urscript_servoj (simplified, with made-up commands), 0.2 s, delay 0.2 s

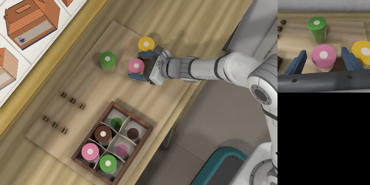R joints 11 27 124 -44 -30 -156, 653 -34 93, 78 20 -59, 26 -97 0, 75. Torso joints 422. Base. Camera 313 392 1334, 21 -27 -94, -79 -62 0
servoj([0.1883, 0.4688, 2.1714, -0.7733, -0.5210, -2.7161])
rq_move(80)
set_torso([0.422])
set_base([0.000, 0.000, 0.0000])

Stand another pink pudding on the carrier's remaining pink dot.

servoj([0.1862, 0.4796, 2.1694, -0.7606, -0.5260, -2.7275])
rq_move(147)
